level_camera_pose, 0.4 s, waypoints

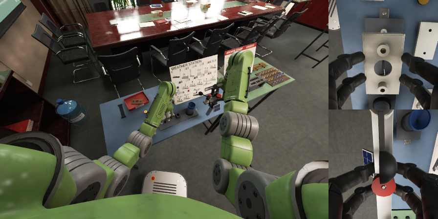R 341 535 457, 0 100 -1, -42 1 91, 16, tips 18 -15 145, 18 17 145, -18 17 145, -18 -16 145. L 15 673 418, 0 100 0, -42 0 91, 51, tips 18 33 146, 18 -34 146, -18 -34 146, -18 33 146. Base. Camera 808, 0 83 56, 100 0 0
R585634364500600499458501591016t500500500i500500500m500500500r500500500 L504668355500600500458500591051t500500500i500500500m500500500r500500500 B500500500

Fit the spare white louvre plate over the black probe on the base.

R585633364500600499458501591002t500538474i501447454m501448459r501551457 L501670354500600500459500591036t500485496i500523494m500522495r500480496
